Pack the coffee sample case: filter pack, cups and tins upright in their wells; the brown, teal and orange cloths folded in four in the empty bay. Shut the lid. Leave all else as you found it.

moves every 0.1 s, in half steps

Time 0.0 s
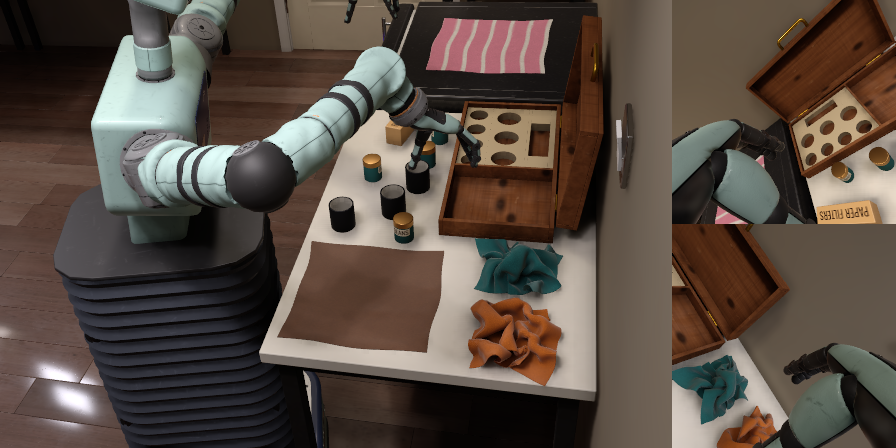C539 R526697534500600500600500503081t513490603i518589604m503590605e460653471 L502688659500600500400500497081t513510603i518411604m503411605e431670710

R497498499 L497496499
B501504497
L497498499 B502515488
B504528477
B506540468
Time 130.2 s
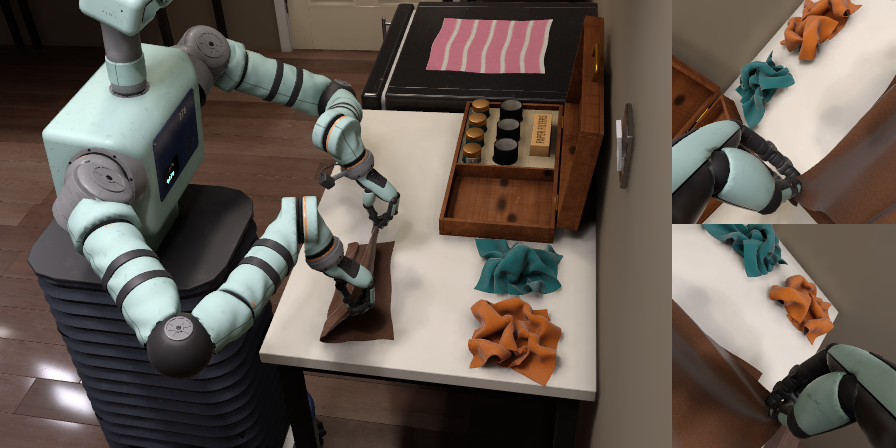C539 R483748507481598504596519479000t511539602i518543604m504546604e426705449 L496749563482598504404482520000t513462603i517454605m502460603e479725638

R480468510502494513500t505523487i498483491m500492496 L471466513502494513500
R480470510502494513500 L469468514505494513500
R481472512502494513500 L467472515505496513500
R479474511502494513500 L464474514502494513500
R479476511502494513500 L463478515500494513500
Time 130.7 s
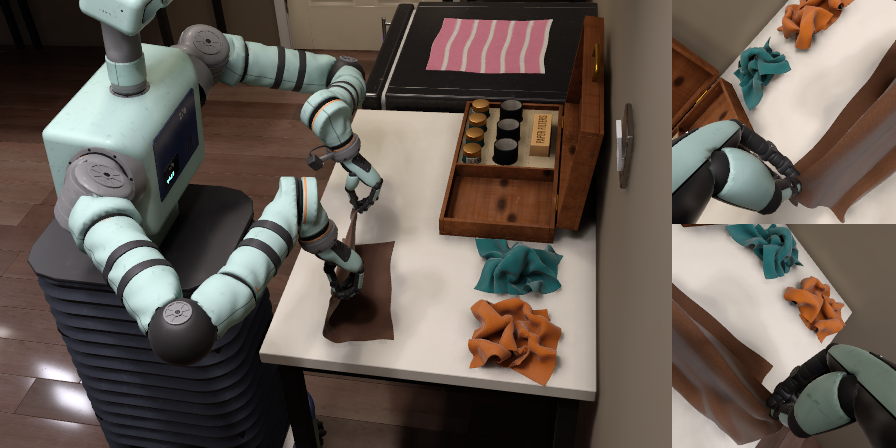C539 R477741510470595505594530485000t510539602i517543604m502546604e428698448 L487741567471596504406470514000t513462602i517454605m502460603e484713640

R477478512502494513500 L462478517503494514500
R477480512502494513500 L462480517503494514500t503476487
R479482511502494513500 L463482515502496513500
R480482510501494511500 L464484514502496513500e507464510
R484486508500494509500 L472486512501496511500i499521490e506470508
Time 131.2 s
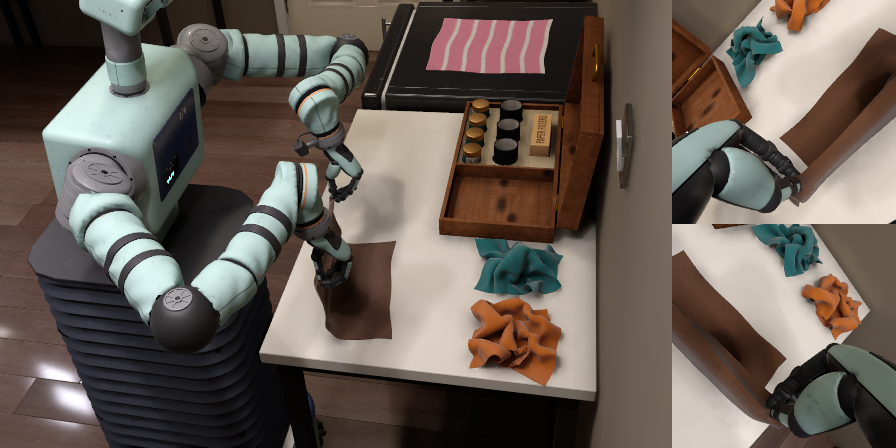C539 R471736513460591504591541491000t510539602i517543604m502546604e430692449 L477737571460592504409460509000t514462603i517453605m502460603e487702643

R488490506501496506500i499483491 L482490509501498506500
L491494505
Lt502476486
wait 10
R498496501
hold
hold
hold
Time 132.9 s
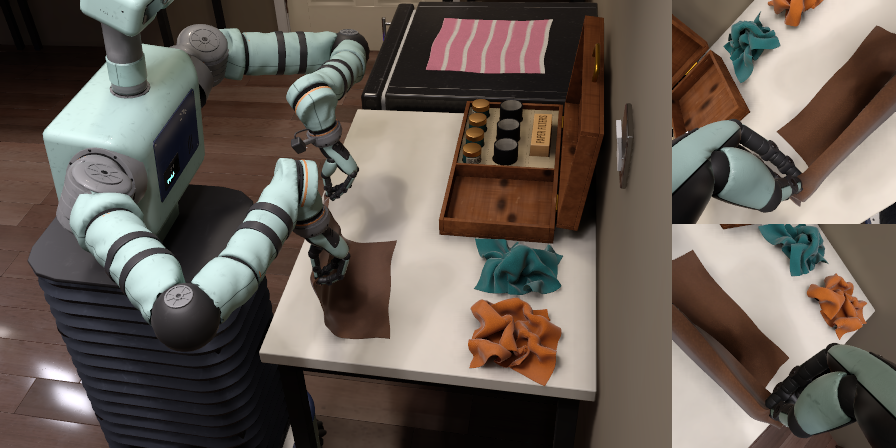C539 R470736513458591504590543492000t510539602i518542604m502546604e430691449 L476736571458591504410458509000t514462603i518454605m502461602e487699643

R498504501 L499504503
R499510503499502498500 L501510502499500498500
R501518502500502496500 L505518502500502496500
R504526500499502494500 L510526502499502494500
R509528500498502492500 L513528500498502492500
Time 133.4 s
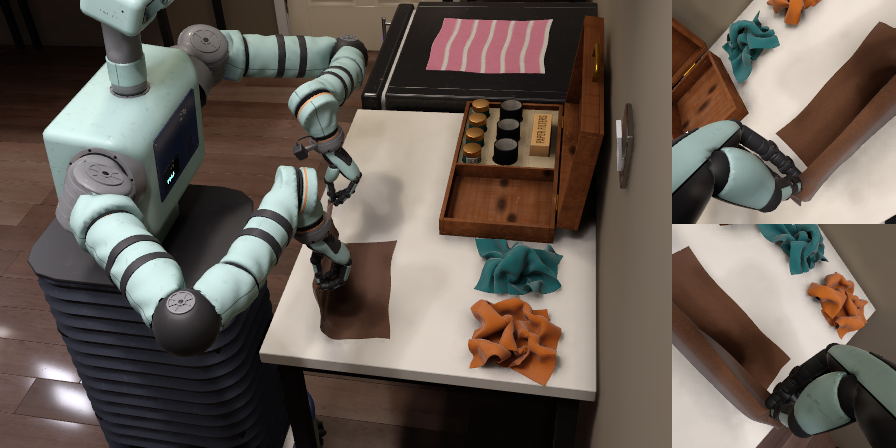C539 R471740513460592504591540491000t510539602i518542604m502546604e430695449 L477740571460592504409460510000t514462603i518454605m502461602e486704644

R512528501499502489500 L516528501500502491500
R516524501499502489500 L519526502499500489500e485540501
R521522498498500487500 L522522500498500487500e483542502
R523520497498500487500 L524520499498500487500
R524520499499500489500 L523522497498500487500
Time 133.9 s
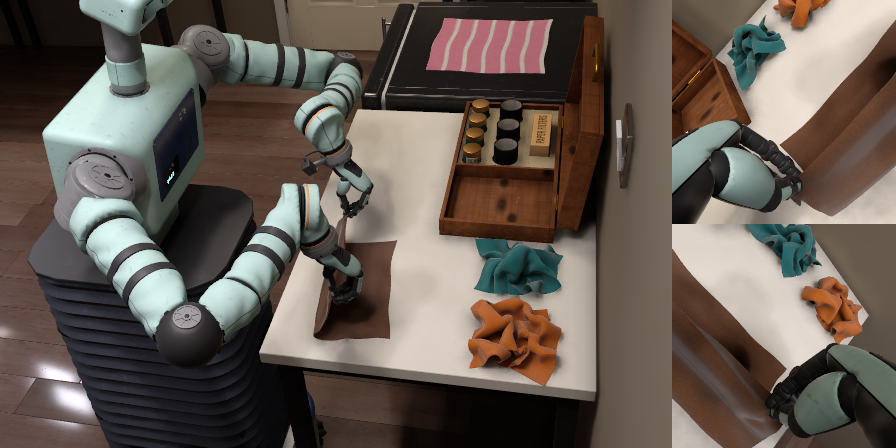C539 R477748513469595503595531489000t510539602i518542604m502546604e429702450 L484748571469595504406469511000t514462603i518454605m502461602e483714645

R521522498499500489500 L521524498498500487500
R521524498499500489500m502491496 L522524500499500489500
R521524498499500489500t505519489e496536509 L521524498500500491500
R520524499500500491500 L520524499500500491500
R520526499500500491500 L520524499497500490500
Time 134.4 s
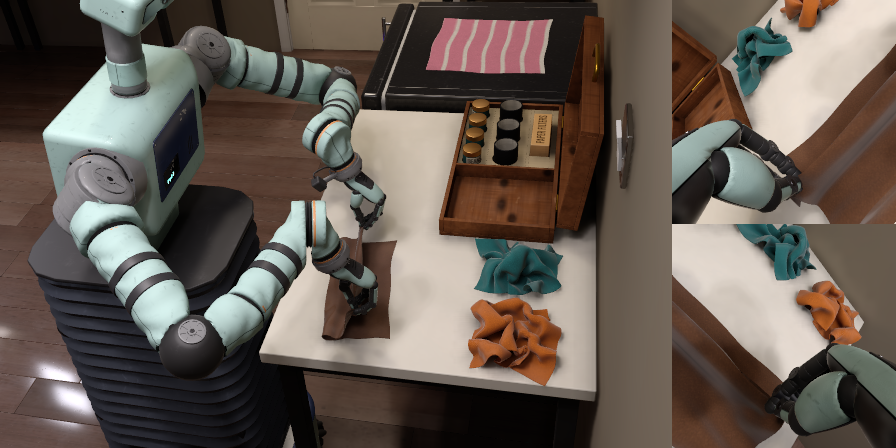C539 R484755512478598502597522489000t511543601i517538602m504547605e428710452 L491756570478597503403478511000t514462603i518454605m502461602e479722645

R519526502500500491500 L520526499497500490500
R520526499498500492500 L518526500498500492500
R518526500499500494500 L518526500499500494500
R519524497499500494500 L517526498499500494500
R515524499i499491495m500487493 L517524498
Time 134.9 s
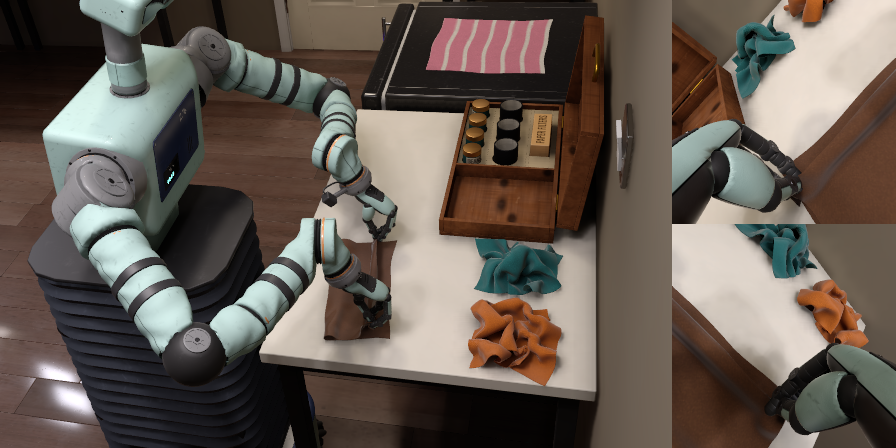C539 R490763511484599502598516489000t511545600i517536601m504549606e428716454 L497764569484599502402484511000t514462603i518454605m502461602e475728645

R512518501500500496500 L513518498
R507510501 L506510499499500498500
R502504499
Ri499491495 L498498501499500498500
hold
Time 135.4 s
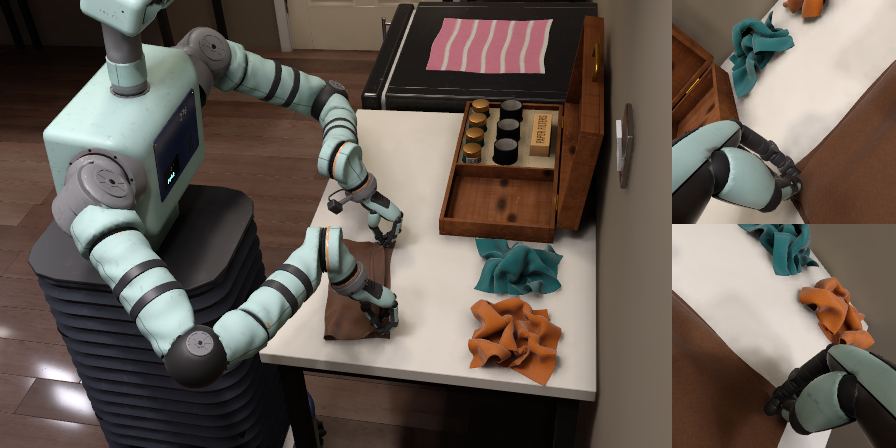C539 R492767511485599502598515489000t510545600i517535601m502549606e427718455 L499767569486599502402485511000t514462603i518454605m502461602e474729645

hold
R501498502m502488494 L503498501
R503498501t505508495i500498498m502492495 L504498500t501485492i498514493m501500499
Rt503491502i501511502m502501498 Lt499502499i499500498m500491502
Rt503479505i501515503m501507499 Lt499515502i500491500m501487502
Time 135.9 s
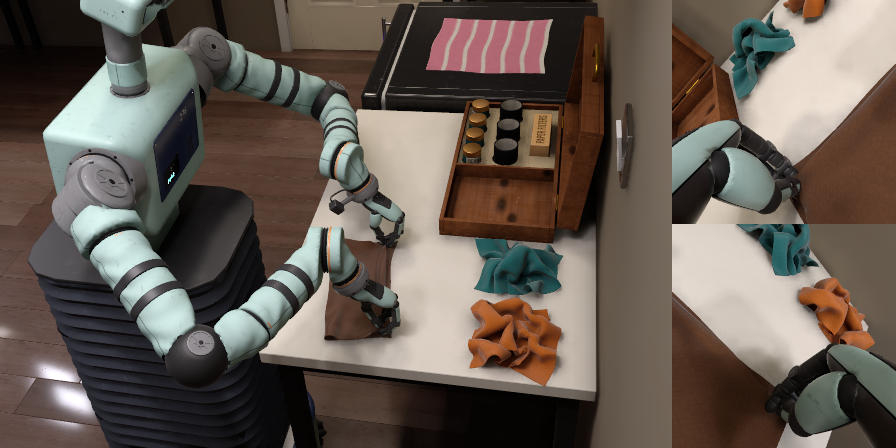C539 R493767511485599502598515489000t511544599i518539602m503551606e428718456 L500767569486599502402486511000t513462602i517451605m503457603e474729645

R498498501t502476505i500518503m501507499 Lt499518502i502491500m501483503
Rt503474506i500516504m500507500 Lt499517502i501491500m501486502
Rt502489502m500503500 L498498501t500507501i500496500m500494501
Rt500498500 Lm500499500
Ri500502500m500499500 Lt500499500
hold
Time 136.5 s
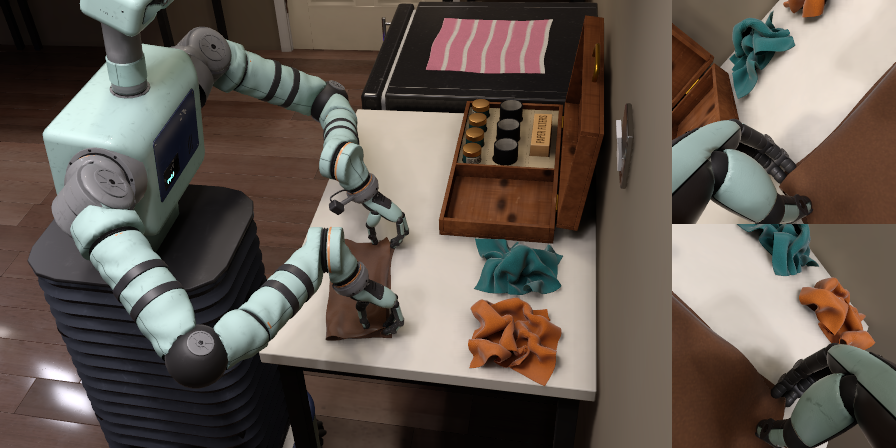C539 R493767511485599502598515489023t513521604i518556605m503557605e428718456 L500767569486599502402486511023t513479605i518443605m503443605e474729645

R498492501499500498500i500502500 L498492501
R498486501 L498486501501500497500
R500478500500500496500 L498478501500500496500
R500470500499500494500i500499500 L498470501499500494500
R497464499499500494500i500499500 L499466503499502494500
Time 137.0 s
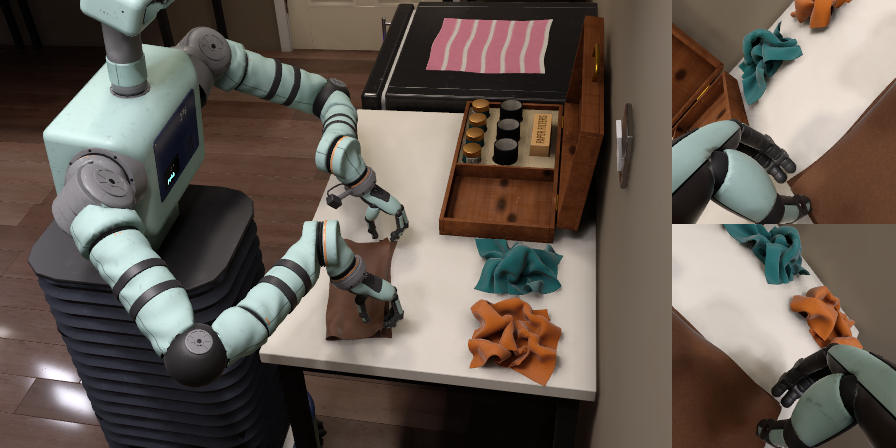C539 R493762511489599501599511489023t513522604i518557605m503557605e428717455 L500762569489599501401489512023t512478604i518443605m503443605e475728645

R496462500500500496500 L496464505500502496500
R494468501500496496500 L494468505500510496500
R493474499500492496500 L496472505497520495500
R492476497500492496500 L494476505498524496500
R490474498500492496500 L493474508498526496500
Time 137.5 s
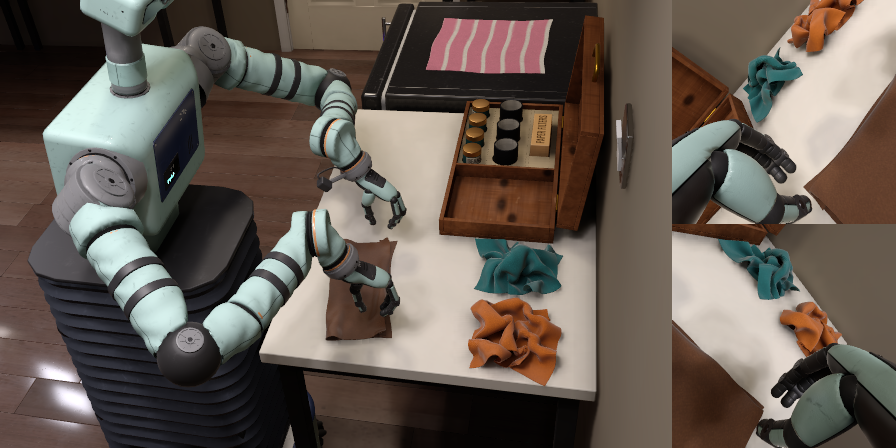C539 R492755510494600501600506494022t513522604i518556605m503557605e426713452 L499755570494600502404494527023t512478604i517443605m503443605e476724649

R489474497500492496500 L491474509498528496500
R489474497500492496500 L491472509498526496500
R489472497498492496500 L491472509498526496500
R489472497499492498500 L490474507498526496500
R490474498501492497500 L490474507498526496500
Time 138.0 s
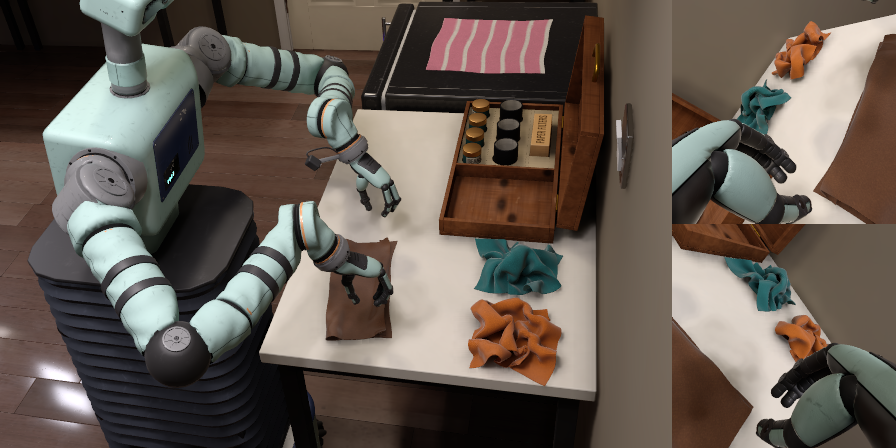C539 R490748509497600500600503502022t513522604i518556605m503557605e424709449 L497748573498600501414498551023t512478604i517443605m503443605e475720656

R490474498500492496500 L491474509498526496500
R490478498500494496500 L493478508499520498500
R495484498501496497500 L496484505499512498500
R496490500 L497490504499506498500
L498496501
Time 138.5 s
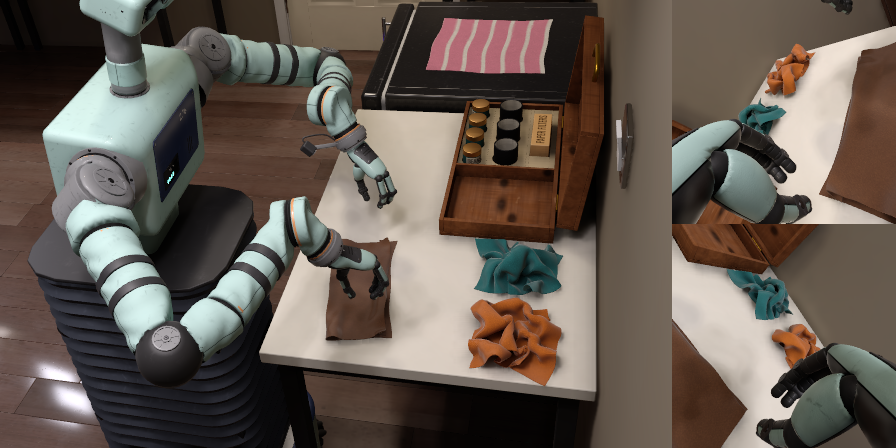C539 R488744509500600500600500506022t513522604i518556605m503557605e422707447 L496744574500600500422500562023t512478604i517443605m503443605e474717661

hold
hold
R496500500500504500500 L498498492500506500500
R492502502500508500500i500501500 L497500481500512500500e501512484
R490506503500512500500 L500504469500518500500
R486508503500516500500 L500504460500524500500
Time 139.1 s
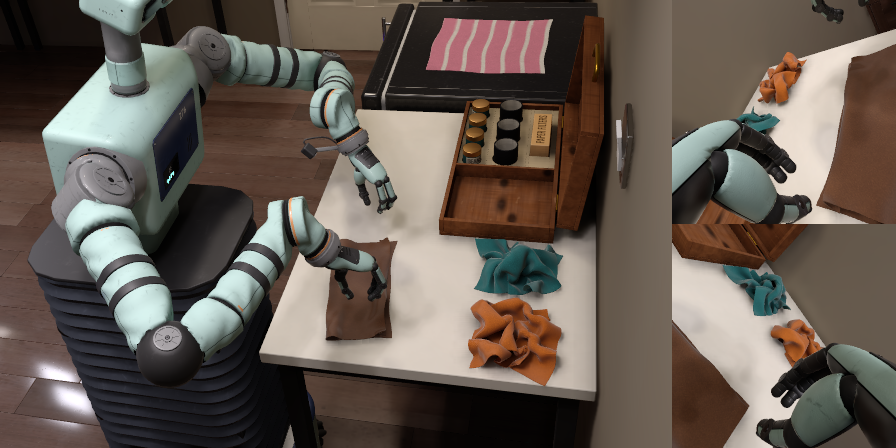C539 R487745509500600500600500500023t513522604i518557605m503557605e422707447 L496745570500600500427500569023t512478604i517443605m503443605e475719658

R484508504500518500500 L501504454500528500500i500501500
R484508504500518500500m500501500 L500504451498530501500
R484510504500520500500 L500504451498530501500
R485510506500520500500t500499500 L500504453499530498500
R485508506498520501500 L500504453499530498500
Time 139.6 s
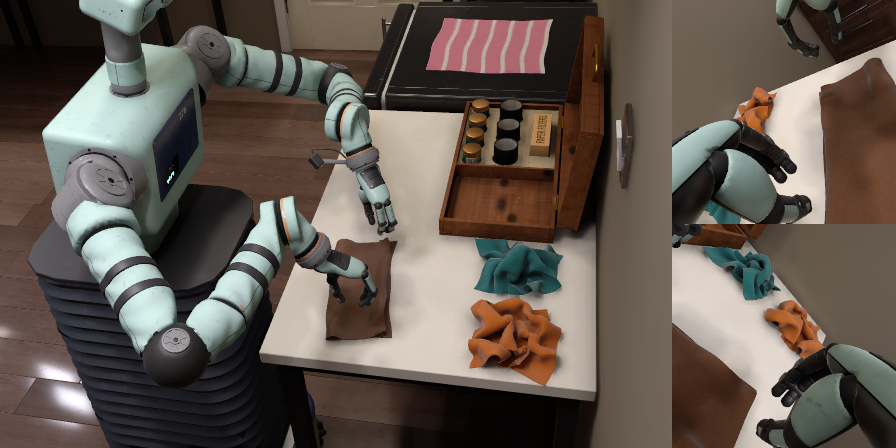C539 R483749510500600501598500482023t513522604i518557605m503558605e423710449 L497747556500600501450500586022t512478604i517444605m503443605e478721647

R484508504498520501500 L500506451498528501500t500499500
R484510504500518500500 L500504453498528501500m500501500
R484510504500518500500 L500504453499530498500
R485508506500520500500 L500504451499530498500
R485508506500520500500i500501500m500501500 L500506451500528500500
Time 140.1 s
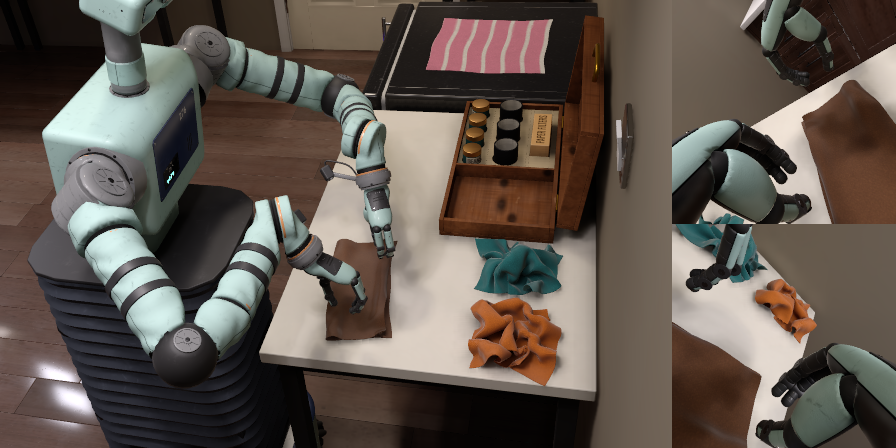C539 R479752511500600500593501464024t512521604i518557605m503558605e426713452 L497749542500600501476499597021t513478604i517444605m503444605e481721635

R484510504500520500500 L500504453500528500500
R484510504498520501500t500499500 L500504453497530499500
R485508506498518501500 L499504454497530499500
R485508506500518500500 L499504454499528498500
R487510505500520500500 L501506454500528500500
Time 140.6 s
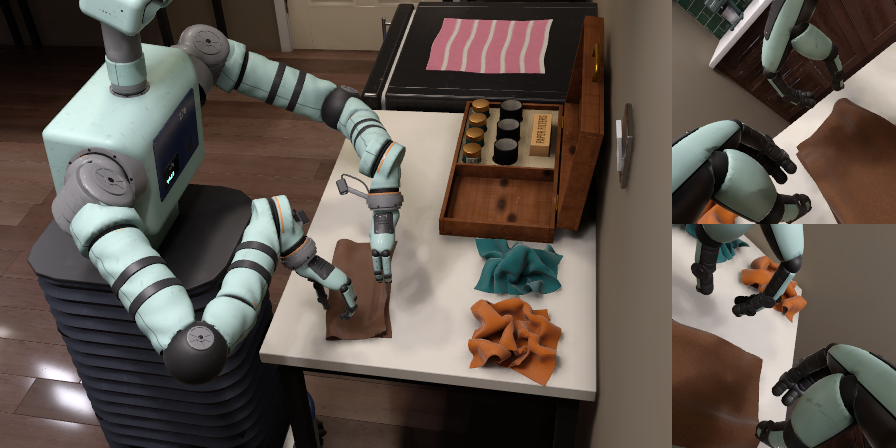C539 R476755512499600500585501447026t512520604i518558605m503559605e428715455 L498752528500600500505500600021t513477604i517444605m503444605e482720620

R488510504500520500500 L500506457500528500500
R491510505500516500500 L497508463499524498500
R491514505498510501500 L495510469499520498500
R491520505498506501500 L492518475499514498500
R494526505 L489526479499510498500
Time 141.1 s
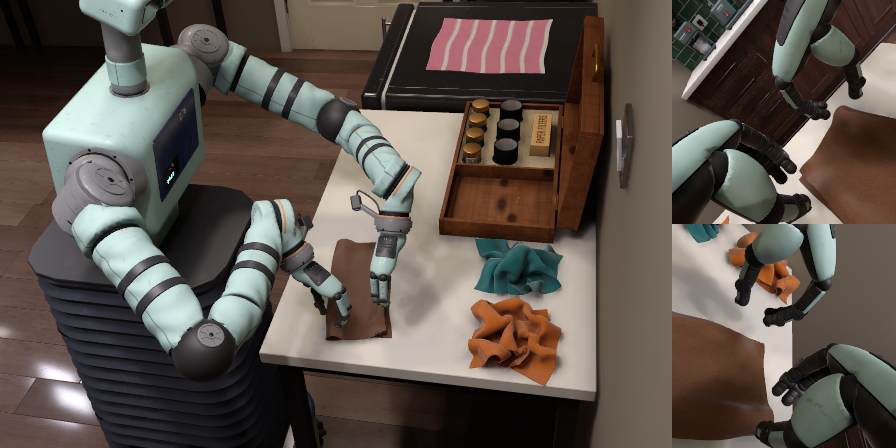C539 R473760512499600500577501436026t512520604i518558605m503559605e430718457 L497756518500600501526499597021t513477604i517444605m503444605e481719607

R496530505 L488528481498508501500
R497528504 L487526484500506500500
R499520503 L490520489499504498500
R499512503 L494512492499504498500
R499504503 L496504497
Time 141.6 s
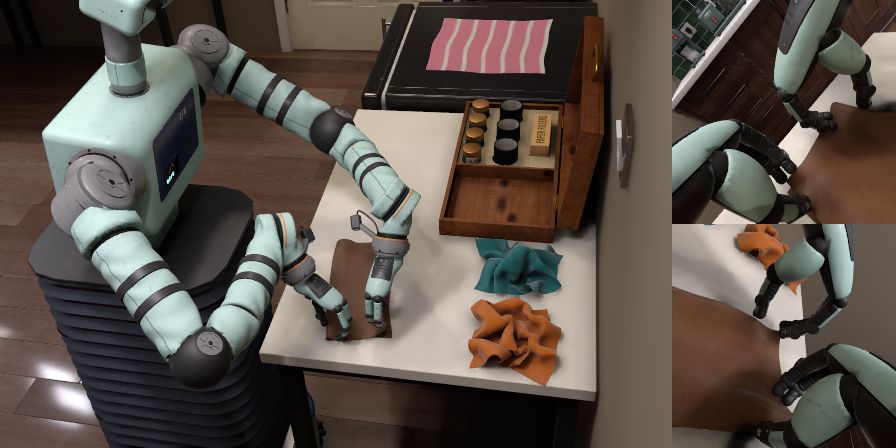C539 R473767513499600500577501436026t512520604i518558605m503559605e428722459 L495763513500600500532500595021t513477604i517444605m503444605e477721602

hold
hold
hold
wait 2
R497500504
hold
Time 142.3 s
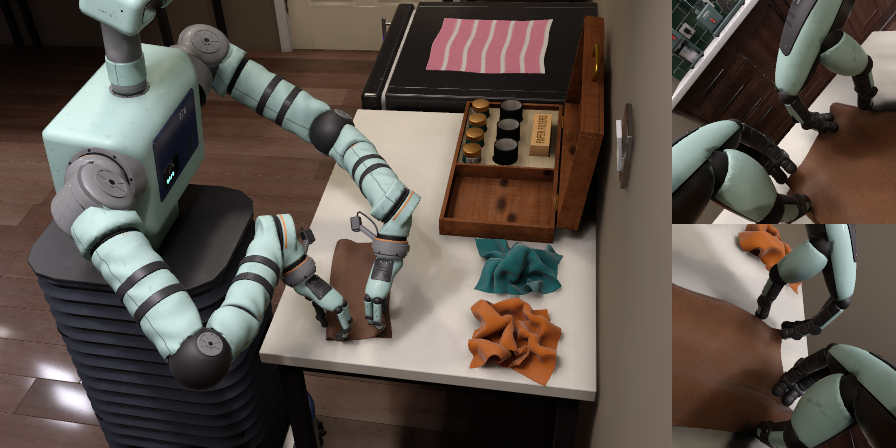C539 R473768513499600500577501436026t512520604i518558605m503559605e428723459 L495763513500600500532500595021t513477604i517444605m503444605e477721602

hold
R498498501i500501500
hold
R499500503
hold
R498500501
hold
hold
Rm500501501
hold
Ri500502501
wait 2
Rt500501500i500499500m500500501
Rt501510498i500494498m500497499
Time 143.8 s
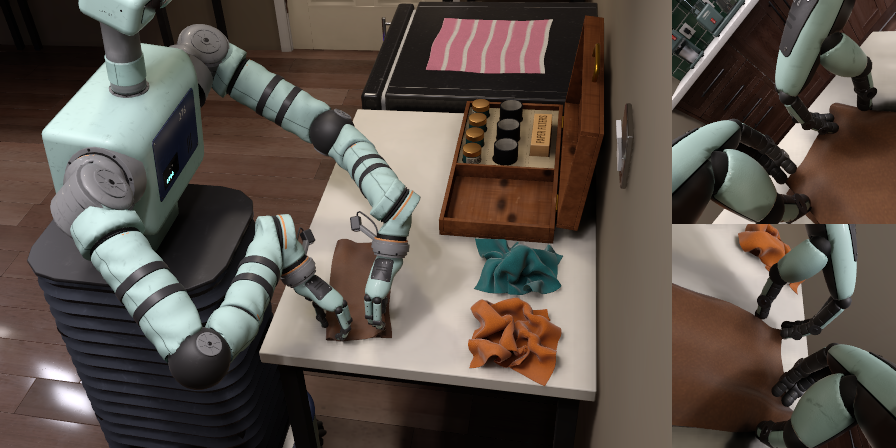C539 R473768513499600500577500436025t512521604i518557605m503558605e428723459 L495763513500600500532500595021t513477604i517444605m503444605e477721602

Rt502519495i499488497m500494498
Rt502522493i499486496m500492498
Rt502521491i499485495m500492497
R497498504t502515493i500488496m500493498
Rt502513494i500489496
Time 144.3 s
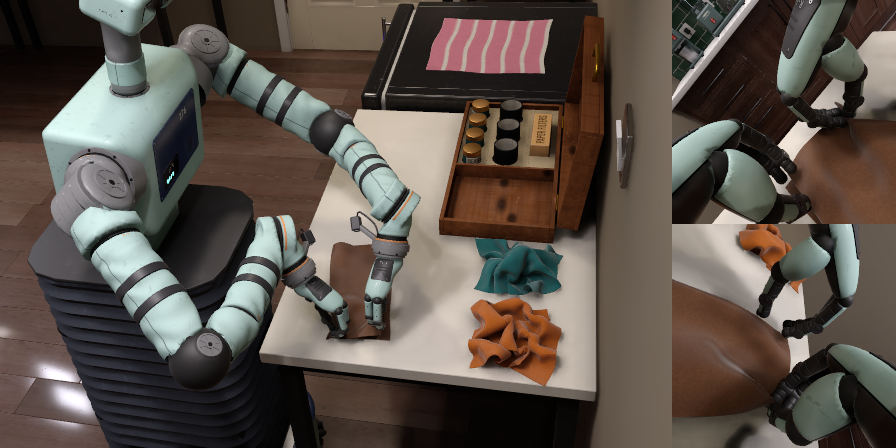C539 R473769513499600500577501436000t513537600i517548603m503547602e427723459 L495763513500600500532500595021t513477604i517444605m503444605e477721602

R499500503t502510496i500491497m500498500
Rt501507498i500492498m500499501
Rt501503500i500495499m500500501
R498502501t500500501i500497500
Rt500499501i500498500m500501501
Rt501502500i500496499m500500501
Rt501503499
Rt502511496i499492497m500497499
Rt503520490i499485493m500493497
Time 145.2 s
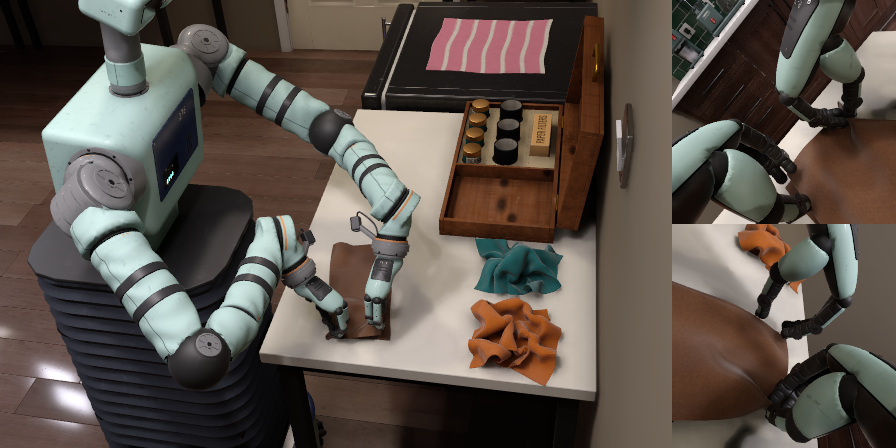C539 R473769513500600500577500436000t513536602i517546604m503546603e427723459 L495763513500600500532500595021t513477604i517444605m503444605e477721602

Rt503522489i499484493
Rt504522488i500483492m501494497
R496502502500500500500
Rt505522488i501482492m501494498
hold
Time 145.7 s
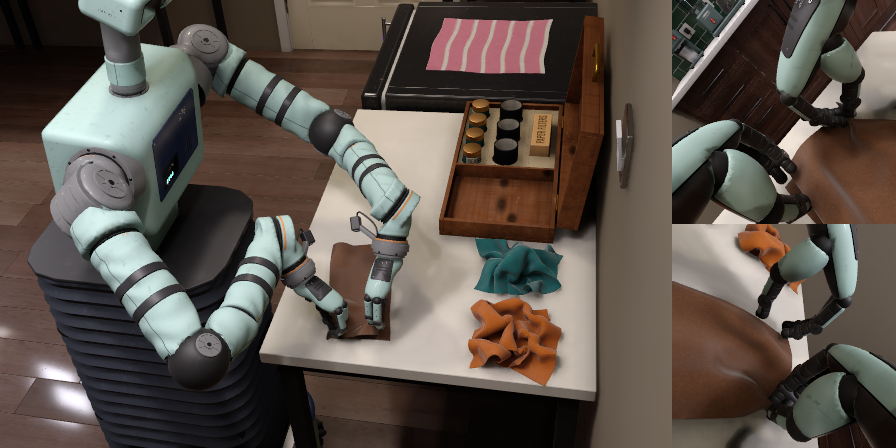C539 R473768513500600500577500436000t513536602i517545604m504544604e427723459 L495763513500600500532500595021t513477604i517444605m503444605e477721602

Rt504523488m500493497 L499492503
L500484504500498500500
Ri498484492 L501472511500496500500
L502460517500496500500
Ri498483492m500493497 L500462522498492501500
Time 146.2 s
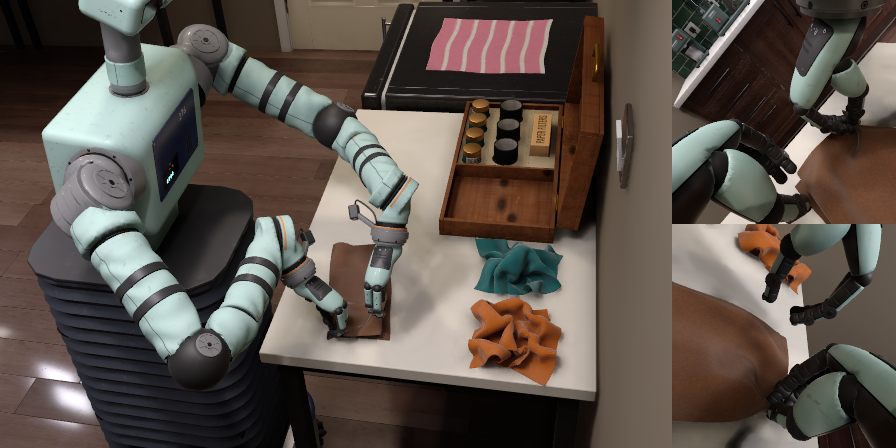C539 R473768513500600500577500436000t512537602i518544604m504544604e427723459 L495756516500600500529500596021t513477604i517444605m503444605e479719604

Rt504523487 L498474526498484501500
L495484530500476500500
Rt504524487m501493496 L492490533501472502500e501514542
Ri499483491 L491494539501472502500m500499500
L490496541500470500500
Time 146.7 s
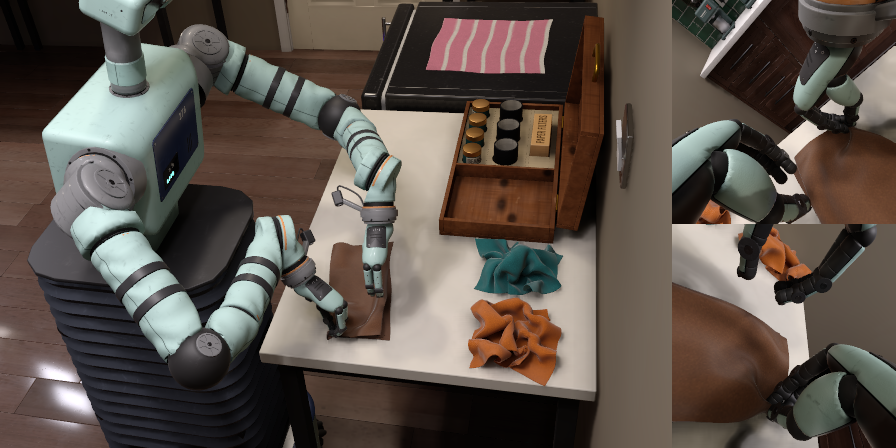C539 R473768513500600500577500436000t512537602i517544604m503544604e427723459 L494754525500600500505500600021t513478604i517444605m503444605e481721616

L489496544500470500500t500501500i500499500
L490496546500470500500
L489496544500470500500
L489496544501470502500
L491496543501470502500
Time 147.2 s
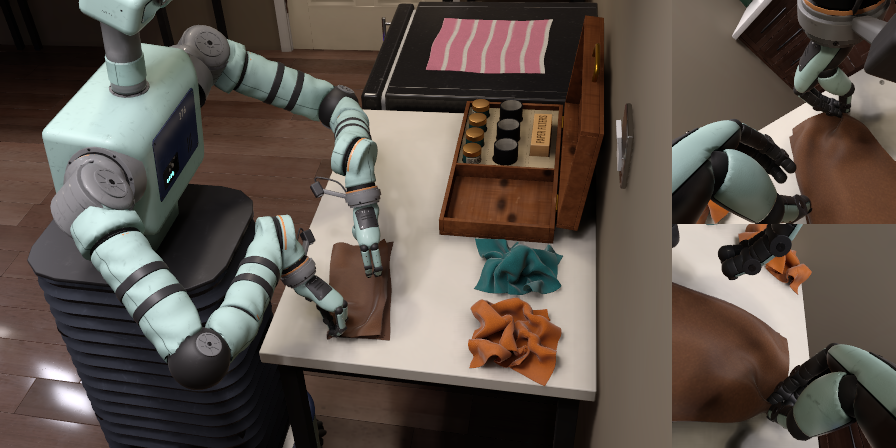C539 R473768513500600500577500436000t512537602i517544604m503544604e427723459 L491753537500600500475500597023t512478604i517443605m503443605e480724630

L491496543501470502500
L489496544502470499500t500501500i500499500m500499500
L489494544502470499500
L489494544501470502500
L491496543500470500500
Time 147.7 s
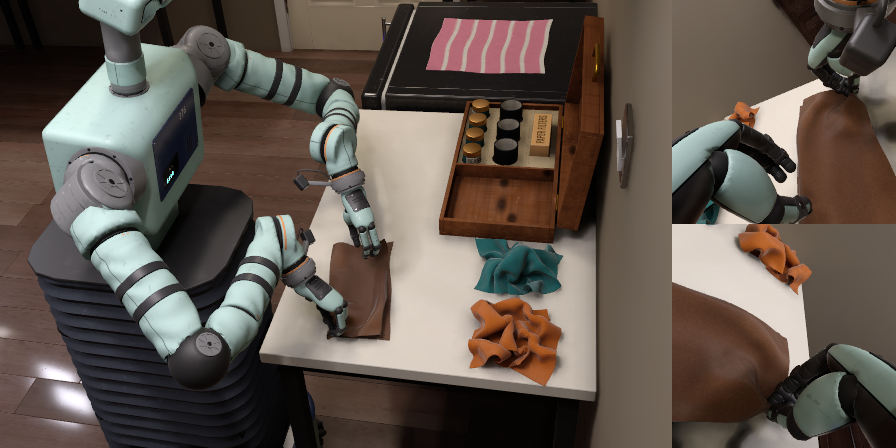C539 R473768513500600500577500436000t512537602i517544604m503544604e427723459 L489752549500600499448500585025t512479604i518442605m503442605e478725641

L491496543502470499500m500499500
L490496541503470501500
L488498538501472502500t500501500i500499500
L490498532500472500500
L489500531502470499500
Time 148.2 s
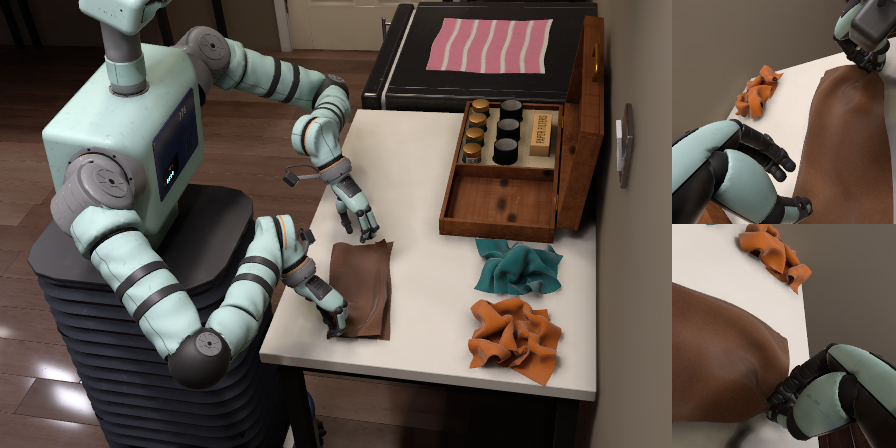C539 R473768513500600500577500436000t512537602i517544604m503544604e427723459 L486752560500600499426500567026t512480604i518441605m503441605e475727647

L483506533502470499500
L479512533502470499500
L474518529501470502500
L474520524501470502500
L474520520502470499500
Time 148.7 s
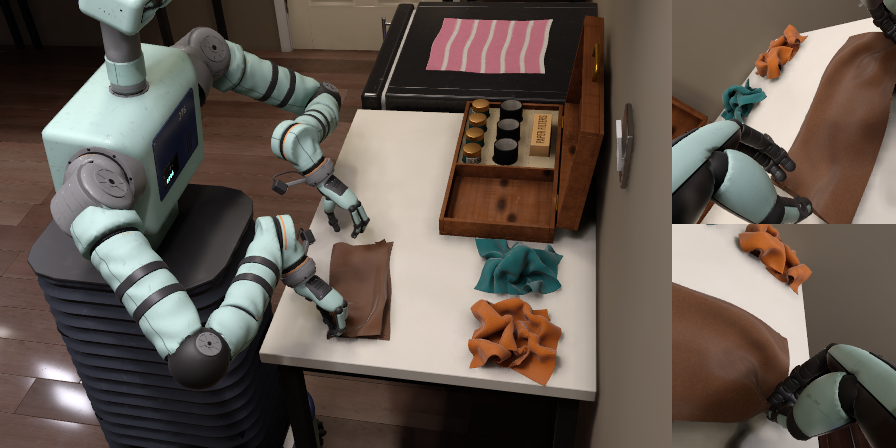C539 R473768513500600500577500436000t512537602i517544604m503544604e427723459 L480757568500600500410500543026t512480604i518441605m503441605e470732650

L479516515502476499500
L485510510500484500500
L491506505500490500500
hold
hold
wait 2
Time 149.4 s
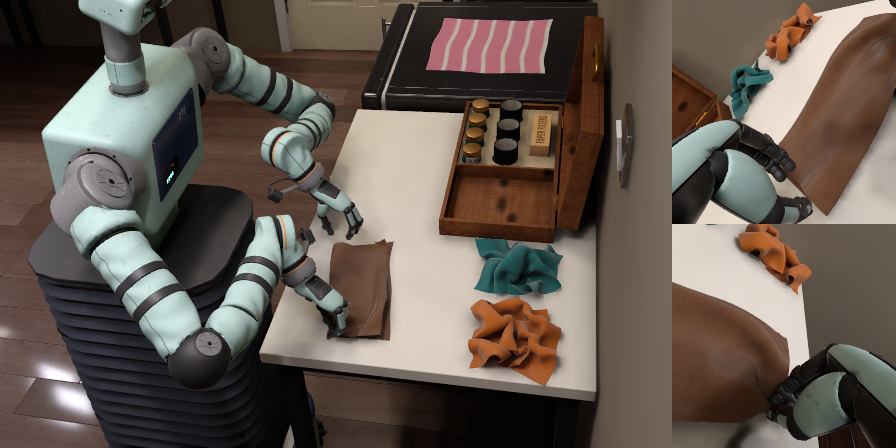C539 R473768513500600500577500436000t512537602i517544604m503544604e427723459 L478760570500600500405500532026t512480604i518441605m503441605e466737648

L495502498500496500500
L492508493500492500500
L490514489500490500500
L490520489502488499500
L492524493
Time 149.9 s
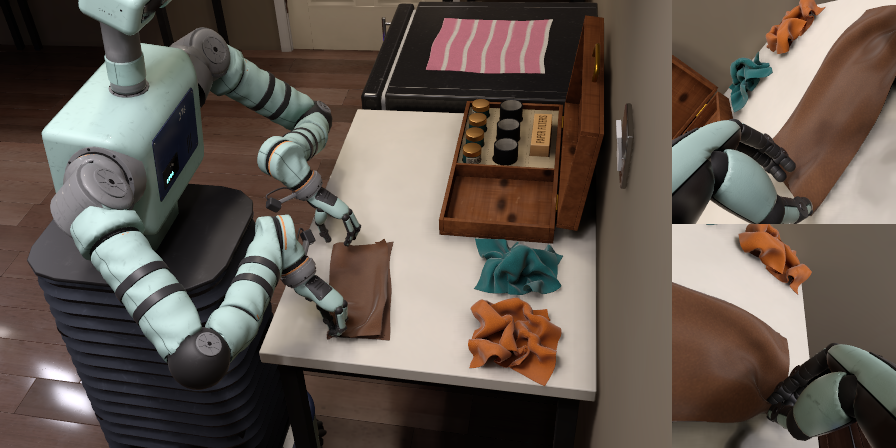C539 R473768513500600500577500436000t512537602i517544604m503544604e427723459 L476763568500600500403500525026t512480604i518441605m503441605e464741644

L494524496500498500500
L497518499
L498510501
L497504499
hold
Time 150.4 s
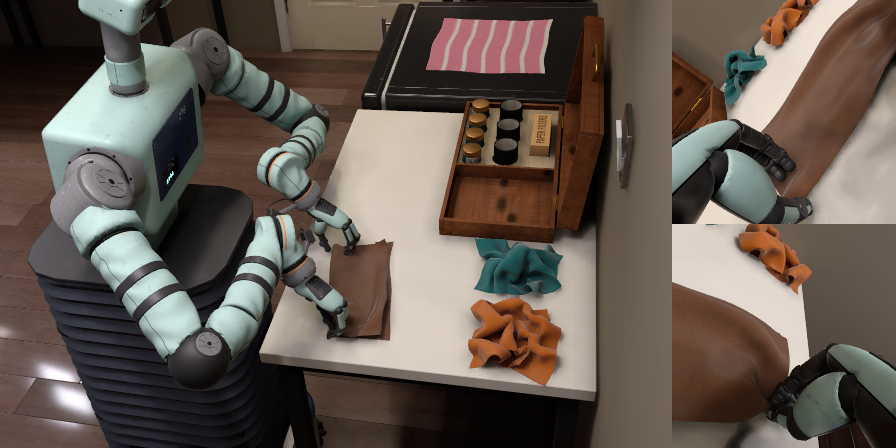C539 R473768513500600500577500436000t512537602i517544604m503544604e427723459 L476768567500600501403500524026t512480604i518441605m503441605e463742645

hold
hold
hold
L498500501
hold
hold
hold
hold
Li501501501m500499501
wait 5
Li500500499
hold
hold
hold
Lt500497500i500502500m500502500
Lt501496500i500501500m500501500
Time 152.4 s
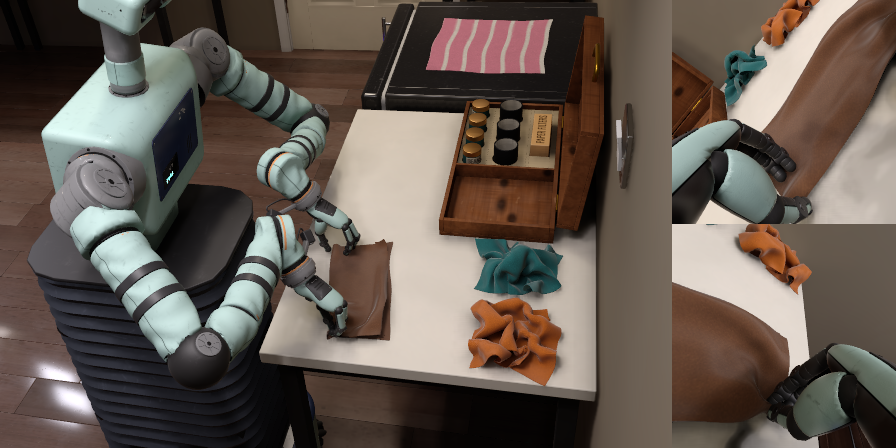C539 R473768513500600500577500436000t512537602i517544604m503544604e427723459 L476768567500600500403500524024t512479604i518442605m504442605e463742645

Lt501489498i499506499m500504499
Lt500499500i499500500m500501500
L498502501t500495499i500504500m500502500
Lt501491497i500507498m500503499
L498500501t501487496i500509498m500505499
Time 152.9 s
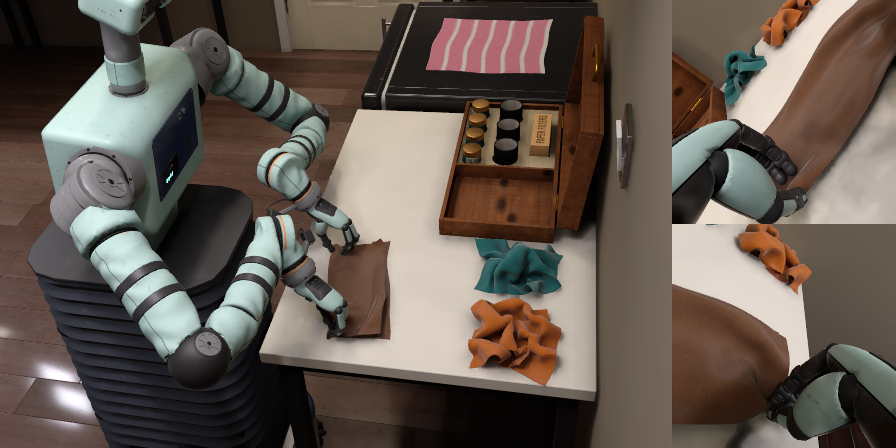C539 R473768513500600500577500436000t512537602i517544604m503544604e427723459 L476768567500600500403500524010t513469603i518448604m504446604e463741645

Lt502480492i499514495m500507498
Lt502481491i499513495m500508497
Rm501493496 Lt502483492i500512495m500507498
Lt502483492i500513495m500505499
L498500501t502483491i500514494m500505499
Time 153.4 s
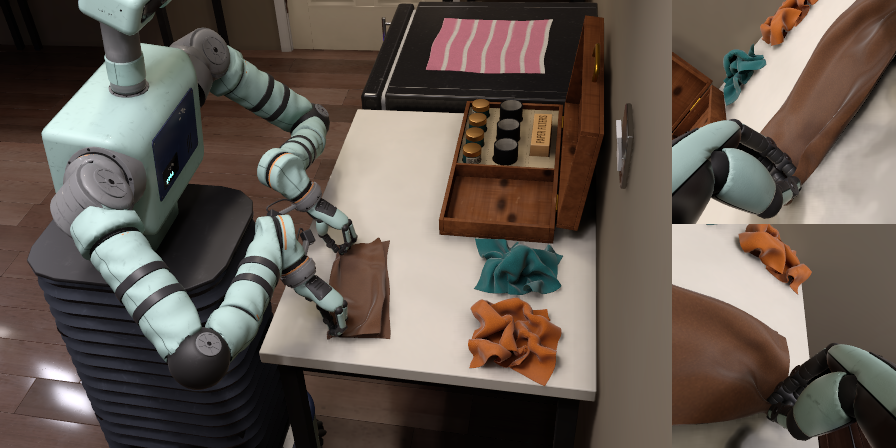C539 R473768513500600500577500436000t512537602i517544604m504544604e427723459 L476768567500600500403500524000t514462601i518451603m503453603e463742645

Lt501484492i499514495
Lt501486493i499513495
Lt501484492i499514495m501504499
Lt502481490i499516493m501505498
Lm501506498
Li501517493
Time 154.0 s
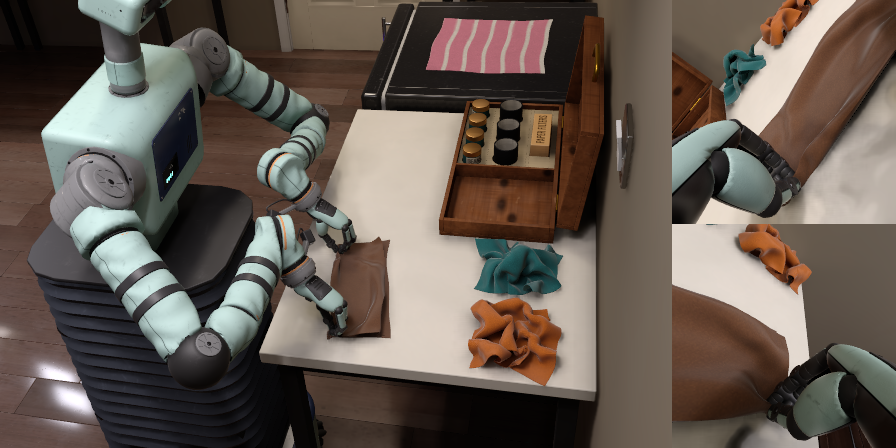C539 R473768513500600500577500436000t512537602i517544604m504544604e427723459 L476768567500600500403500524000t513462601i514453603m504454603e463742645

Lt503480489i503516493
hold
Li502517492m500506497
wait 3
R498496501 L500494500
R500486500500498500500 L503484501
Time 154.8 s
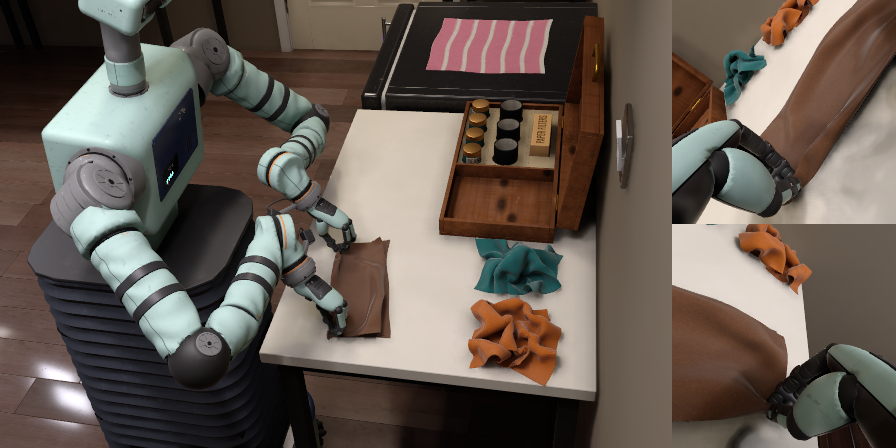C539 R473768513500600500577500436000t512537602i517544604m504544604e428723459 L476768567500600501403500524000t514462601i515453604m503455603e463742645

R504472500500496500500 L504470500
R509460500500496500500 L506460499499498498500
R512454501500496500500 L509456500
R513454500500496500500 L512456501
R519458502500496500500 L513458503e516490487
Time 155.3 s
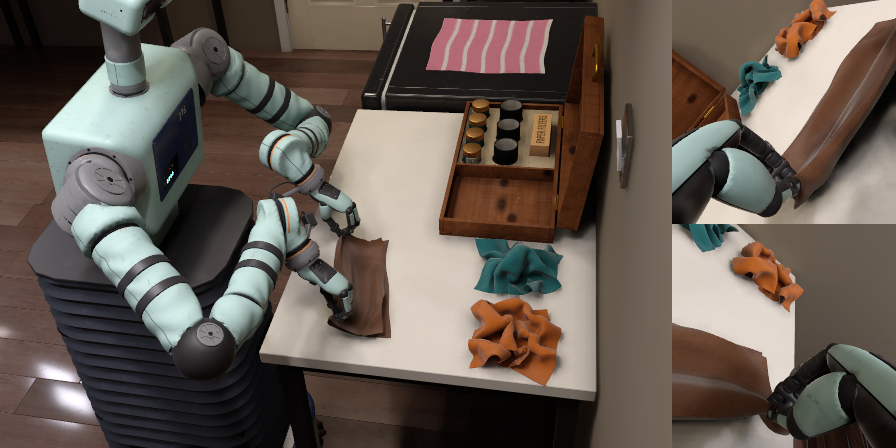C539 R476758513500600500579500439000t512537602i517544604m504544604e431717457 L478758567500600500403500523000t514462601i515453604m503455603e464742642

R523460502500494500500 L514460502500498500500
R528462502500494500500 L517462503500496500500
R528462502500494500500 L517464503500496500500e528472493
R528464502499494498500 L516464501e543452500
R528464502499494498500 L518464500500496500500e547442503
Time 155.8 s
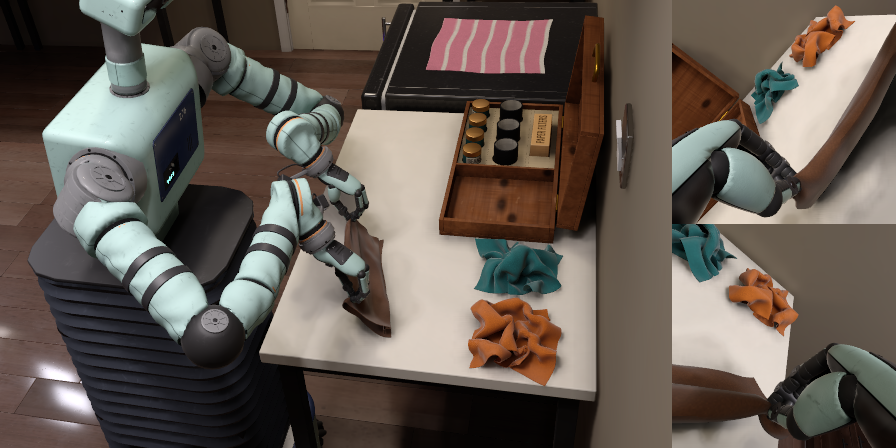C539 R485748513500600500583500444000t512537602i517544604m504544604e435711458 L484748567500600500402500520000t514462601i515453604m503455603e471735640

R529464503500494500500 L519464502e543440505
R530466502500494500500 L519466502500498500500e539442507
R533470503499494498500 L520470503500496500500e532446506
R536474504499494498500 L521474502500496500500e526450507
R539478505500492500500 L523478502500496500500e519456506
